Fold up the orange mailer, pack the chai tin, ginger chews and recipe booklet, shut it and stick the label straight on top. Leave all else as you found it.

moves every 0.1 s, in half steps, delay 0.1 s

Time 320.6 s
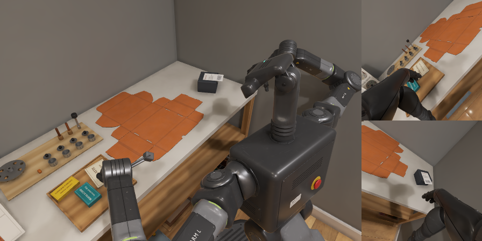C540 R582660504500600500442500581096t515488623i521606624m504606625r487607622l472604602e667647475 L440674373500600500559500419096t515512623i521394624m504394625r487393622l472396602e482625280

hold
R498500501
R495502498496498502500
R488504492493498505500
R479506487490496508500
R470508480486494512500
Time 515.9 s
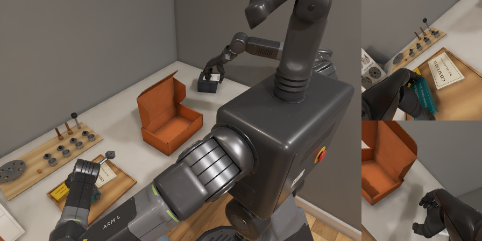C540 R532657513503600500412502548047t515516624i521577626m504578626r488579622l473581609e625614473 L404688385500600500578500438094t514510624i521400626m504403626r487402622l473404607e439625293

L556422527
L579458545e491516532
L588482557
L594496561
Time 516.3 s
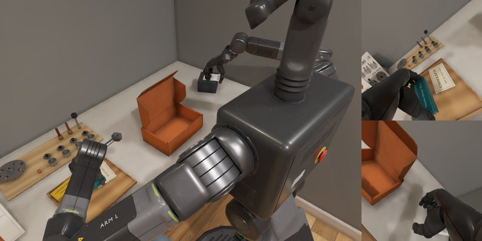C540 R532657513503600500412502548047t515516624i521577626m504578626r488579622l473581609e625615473 L416675392500600500578500438093t514510624i521400626m504403626r487402622l473404607e437628298

L595498563499502498500
L594500561
L594498561
L596498560
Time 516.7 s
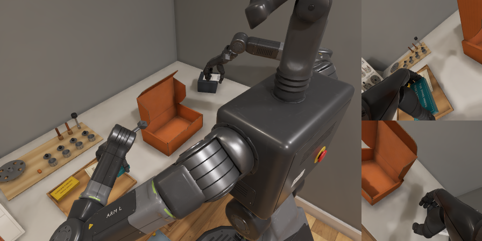C540 R532657513503600500412502548047t515516624i521577626m504578626r488579622l473581609e625615473 L436676405500600499578500437093t514510624i521400626m504403626r487402622l473404607e439639314

L596498560e521542593
L594498561500502500500e526536595
L592498560e531534596
L593500563e539532599
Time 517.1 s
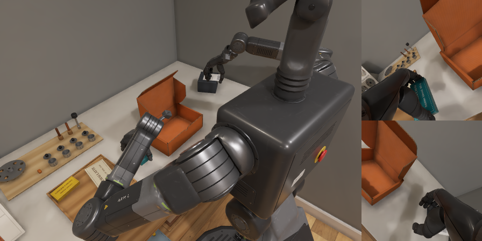C540 R533657513503600500412502548047t515516624i521577626m504578626r488579622l473581609e625614473 L456676418500600499577500436093t514510624i521400626m504403626r487402622l473404607e444648335

L589500565e544524596
L584498572e549516597
L577500576e552510595
L573500582e554502595
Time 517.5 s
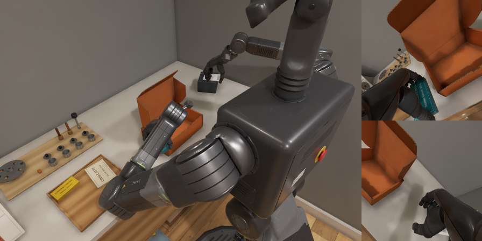C540 R533657513503600500412502548047t515516624i521577626m504578626r488579622l473581609e625614473 L474676433500600499577499436093t514510624i521400626m504403626r487402622l473404607e455651355

L569500584e559496590
L566500585e561490585
L563502589e562484583
L543504595502502499500e547466578
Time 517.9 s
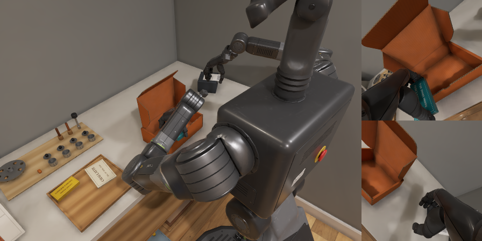C540 R533657513503600500412502548047t515516624i521577626m504578626r488579622l473581609e625614473 L488677451500600499577499436093t514510624i521400626m504403626r487402622l473404607e467649374

L520508602e528440577
L494512602e515422574
L479520597e517422567
L477536576e521440552
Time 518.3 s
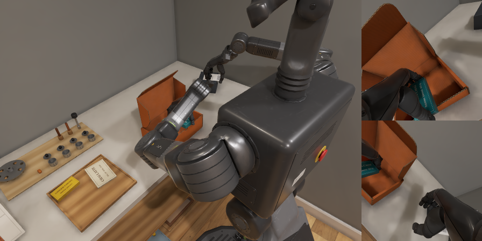C540 R533657513503600500412502548047t515516624i521577626m504578626r488579622l473581609e625614473 L492680473500600499577499436093t514510624i521400626m504403626r487402622l473404607e473635389

L484554545e524468533
L491566519e525498513
L495570504e526516505
L498558496
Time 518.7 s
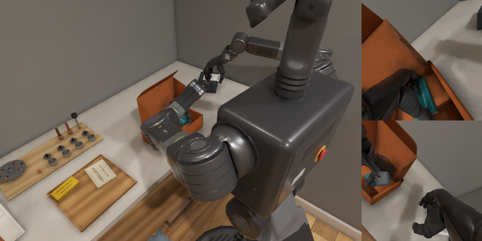C540 R533657513503600500412502548047t515516624i521577626m504578626r488579622l473581609e625614473 L489692482500600499577499436093t514510624i521400626m504403626r487402622l473404607e478633393

L498538496
L498526496
L500522496t499479504i499509502m501505500
L498514496
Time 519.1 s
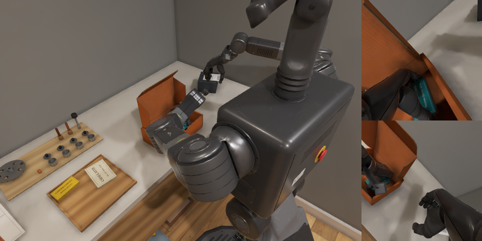C540 R533657513503600500412502548047t515516624i521577626m504578626r488579622l473581609e625614473 L489700482501600499577499436093t514510624i521400626m504403626r487402622l473404607e480635393

hold
hold
hold
L499498498500500500500
hold
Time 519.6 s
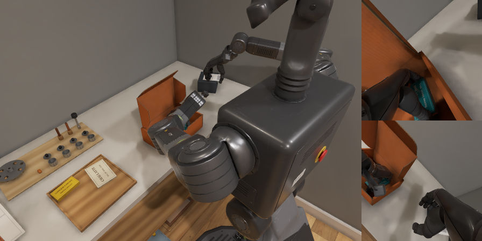C540 R533657513503600500412502548047t515516624i521577626m504578626r488579622l473581609e625615473 L489701482500600500577500436094t513511623i520400626m504403626r487402622l473404607e481636393

hold
hold
Lt501487503i500505501m500503500r501502500l500499500
Lt500498501i500501500m500501500r500501500
Lt500501500i500499500m500499500r500499500
